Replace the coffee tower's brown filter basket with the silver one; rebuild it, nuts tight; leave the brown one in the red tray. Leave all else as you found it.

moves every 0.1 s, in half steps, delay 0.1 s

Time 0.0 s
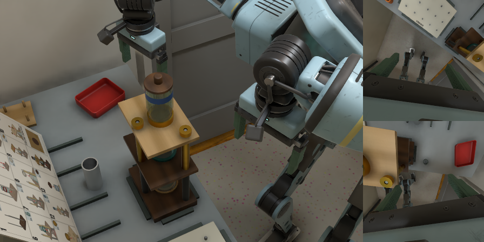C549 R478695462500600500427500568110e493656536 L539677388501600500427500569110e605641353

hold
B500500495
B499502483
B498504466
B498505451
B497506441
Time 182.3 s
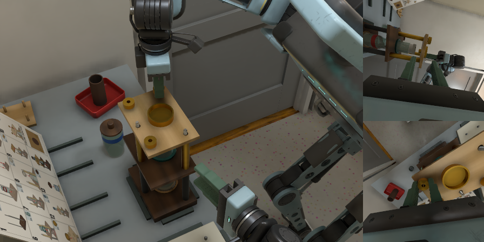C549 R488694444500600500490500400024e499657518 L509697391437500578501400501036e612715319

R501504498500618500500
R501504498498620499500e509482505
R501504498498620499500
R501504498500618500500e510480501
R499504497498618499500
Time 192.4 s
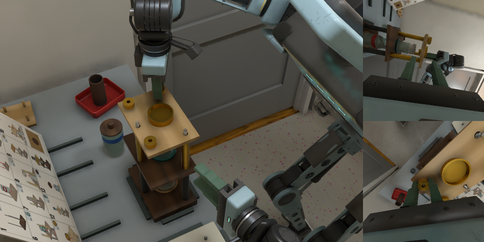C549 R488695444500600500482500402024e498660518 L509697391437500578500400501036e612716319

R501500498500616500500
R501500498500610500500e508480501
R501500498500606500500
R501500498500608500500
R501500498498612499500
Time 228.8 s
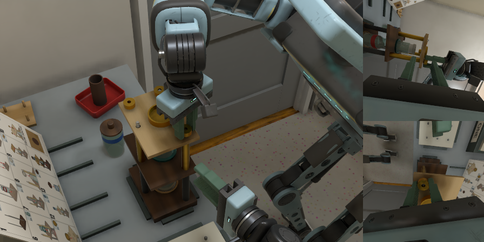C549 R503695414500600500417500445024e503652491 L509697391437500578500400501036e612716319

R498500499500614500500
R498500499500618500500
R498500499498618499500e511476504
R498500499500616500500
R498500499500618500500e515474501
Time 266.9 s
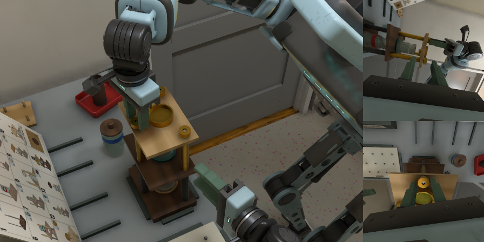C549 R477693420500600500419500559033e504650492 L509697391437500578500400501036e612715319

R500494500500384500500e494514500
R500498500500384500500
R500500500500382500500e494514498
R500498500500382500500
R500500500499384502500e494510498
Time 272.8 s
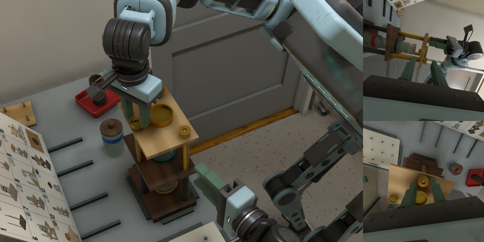C549 R477692420500600500412500547033e503652492 L509697391437500578500400501036e612715319

R500500500502384501500
R500500500502382501500
R500500500500384500500e496510499
R500502500500384500500
R500500500500382500500e496510499
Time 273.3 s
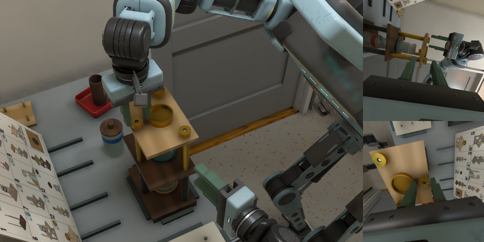C549 R477692420500600500425500434033e501656491 L509697391437500578500400501036e612715319

R500504500500382500500
R500510500500384500500e495512503
R500516500499384502500e493512502
R500516500499384502500e492516504
R500514500500384500500e494516500
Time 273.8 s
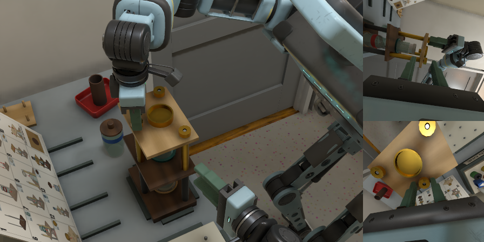C549 R477694420500600500516500401033e500659491 L509697391437500578500400501036e612715319

R500508500500384500486e496512501
R500504500500414500500
R500502500500462500500
R500502500500490500500
R500502500500500500492
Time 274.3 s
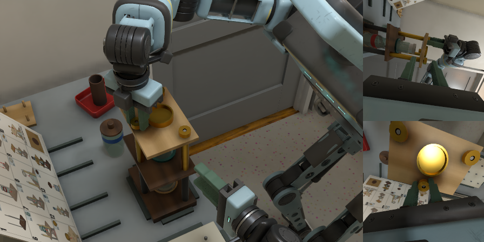C549 R477696420500600500584500446024e499662491 L509697391437500578500400501036e612715319

R501502498500532500500e505486504
R501502498500580500500e509472503
R500502500500608500500
R500502500500616500500
R500502500500618500500e504488501
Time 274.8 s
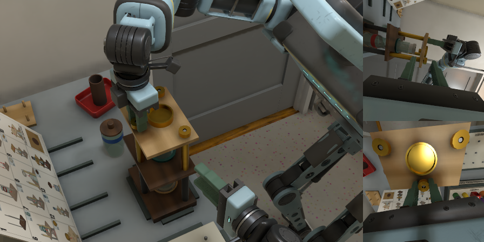C549 R477696420500600500538500407024e500658492 L509697391437500578500400501036e612715319

R499502502500618500500
R499502502500616500500e506486502
R499502504498618499500
R499502504498618499500e503488503
R499502504500616500500
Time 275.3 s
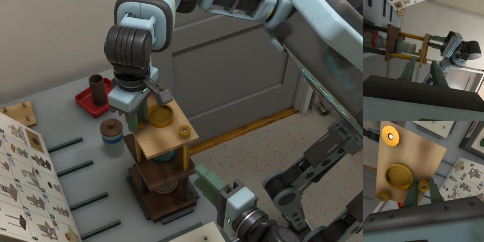C549 R477696419500600500442500419024e502655492 L509697391437500578500400501036e612715319

R500502506501614498500
R500502506501608498500
R500502506501606498500
R501502504501610498500e508486503
R503502505501614498500
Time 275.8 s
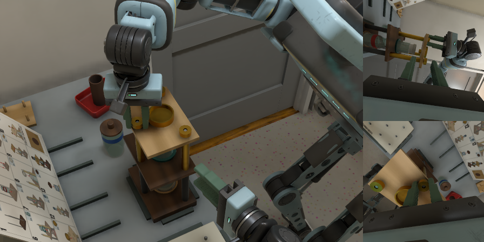C549 R477696419499600500401499511024e502653492 L509697391437500578500400501036e612715319

R503502505499616497500e506484500
R503502505499616497500
R503502503499618496500e509484499
R504502501499618496500
R504502501501616498500e511484498
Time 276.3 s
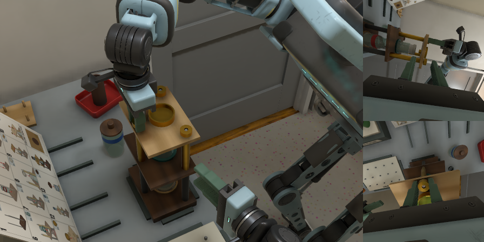C549 R477696420499600500465500594024e505648492 L509697391437500578500400501036e612715319

R504502499501598498500
R504502499501552498500
hold
hold
R500500500500500500500
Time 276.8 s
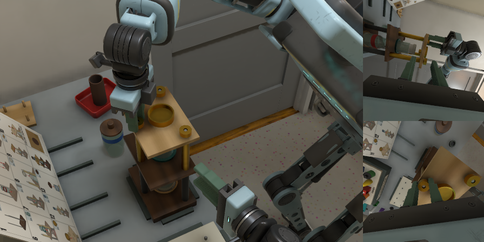C549 R477696420499600500532500595024e507645492 L509697391437500578500400501036e612715319

hold
hold
hold
R500500500500500500500
hold
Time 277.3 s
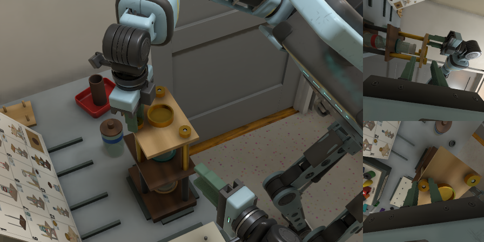C549 R476696420500600500533500594024e507646491 L509697391437500578500400501036e612715319

hold
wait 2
R506500500500448500510e487520506
R508500501500398500509
R506496500500382500500
R500490500500382500500e494512500
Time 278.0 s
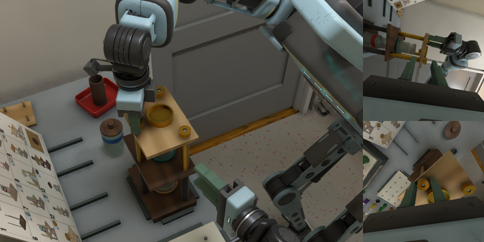C549 R477696420500600500485500599033e504650492 L509697391437500578500400501036e612715319

R500486500500384500500e497506497
R500484500500384500500e497508497
R500488500500390500500e499506497
R500492500500396500500e501502498
R500496500499392502500e497504497
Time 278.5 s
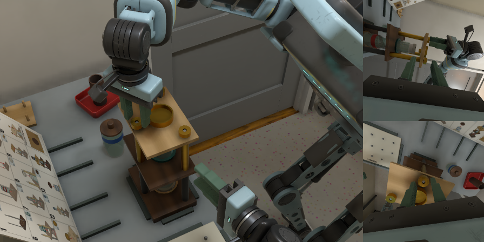C549 R477692420501600500406501533033e503652492 L509697391437500578500400501036e612715319

R500498500499386502500
R500500500502384501500e496512499
R500502500502384501500
R501500498500384500500
R500502500500384500500e496512501
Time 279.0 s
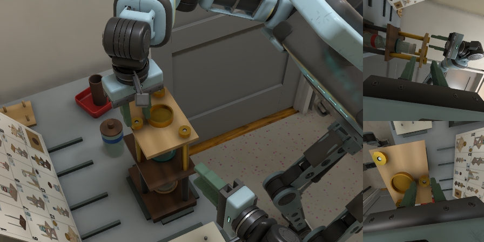C549 R477692420500600500427500432033e501656491 L509697391437500578500400501036e612715319

R500504500499384502500
R500510500499384502500e494512504
R500516500500382500500e493514502
R497518501502382501500e493518502
R499514502500384500500e493516502
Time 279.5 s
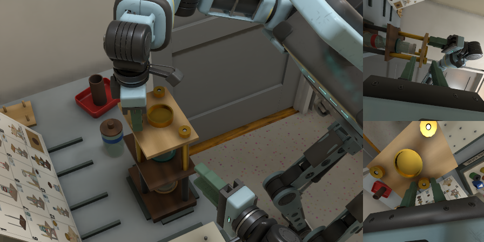C549 R477694420500600500529500404033e500659491 L509697391437500578500400501036e612715319

R500508500500386500500e496512501
R500502500500418500500
R501500498500466500500
hold
R500500500
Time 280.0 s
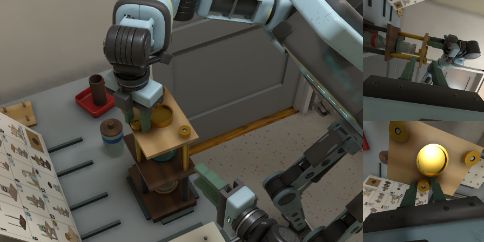C549 R477696420500600500584500446033e499661491 L509697391437500578500400501036e612715319

R500500500500502500482
R500500500500526500500
R500500500500560500500
R502500501500578500500e503490503
R502500501500582500500
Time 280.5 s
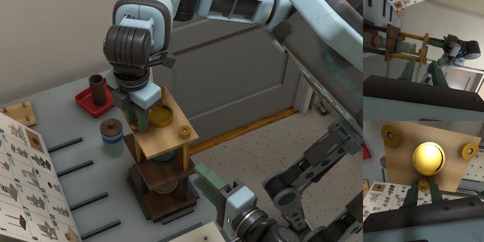C549 R477696420500600500565500424026e500660491 L509697391437500578500400501036e612715319

R500500500500582500500
R499500502500582500500
R499500502500584500500e503490503
R499500502500584500500
R499500502498584499500
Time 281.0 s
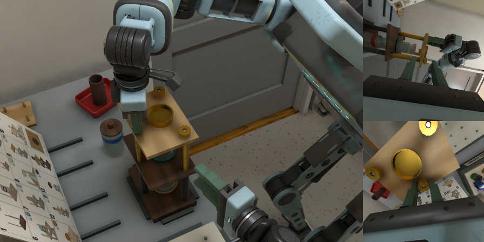C549 R477696419500600500499500400026e500659491 L509697391437500578500400501036e612715319

R501500503498582499500e503490505
R501500504500582500500
R501500504500584500500
R499502504500584500500
R499502504500582500500e504488501
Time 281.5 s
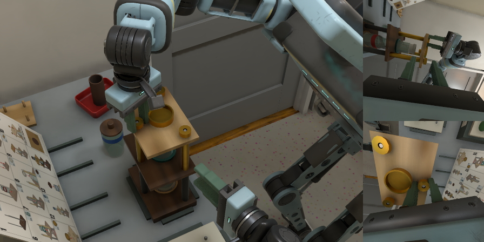C549 R477696419500600500428500431026e501657492 L509697391437500578500400501036e612715319

R501502504500584500500
R501502504500584500500
R501502504501582498500e505490504
R501502504501582498500
R501502504501584498500
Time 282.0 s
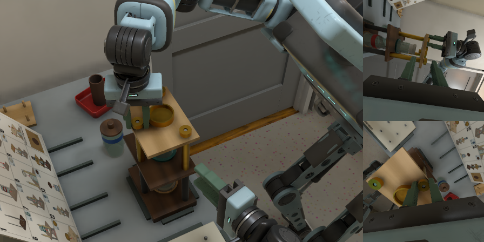C549 R477696419499600500401499510026e502653492 L509697391437500578500400501036e612715319

R501502504501584498500e504492501
R501502503501584498500
R503502503501582498500e506490502
R503502503499582497500
R503502503499582497500e506486502
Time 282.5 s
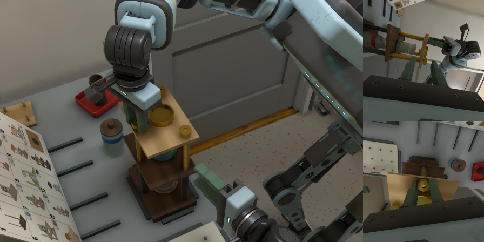C549 R477696419499600500432499573026e503651492 L509697391437500578500400501036e612715319

R504502501499582497500
R504502501501582498500
R504502501501568498500
R500500500500492500500
hold
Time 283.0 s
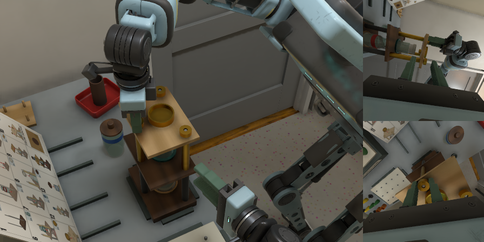C549 R477696420500600500498500600026e504649492 L509697391437500578500400501036e612715319

hold
hold
hold
R502498501500538500500e508488503
R502498501498572499500
R502498501498554499500
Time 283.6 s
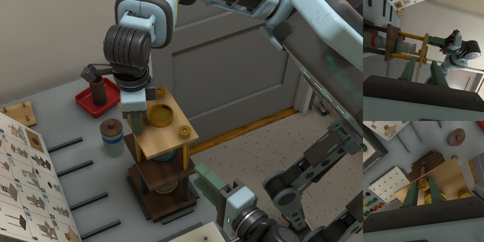C549 R477696420500600500496500600026e505649492 L509697391437500578500400501036e612715319

R499498502500520500500
R499498502
hold
R499498502500504500500
R499498502500526500500
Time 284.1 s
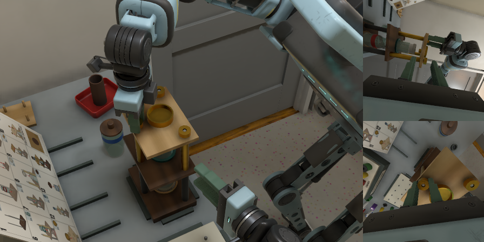C549 R477696420500600500520500598024e505648492 L509697391437500578500400501036e612715319

R499498502500544500500
R499498502500532500500
R499498502500514500500
Re504492499
hold
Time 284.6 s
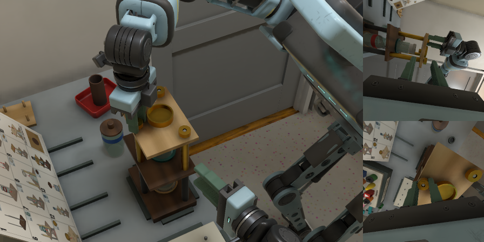C549 R477696419500600500540500592024e505648492 L509697391437500578500400501036e612715319

hold
R499498502500502500510
R499498502500502500506
R499494502
R499478502499498502500
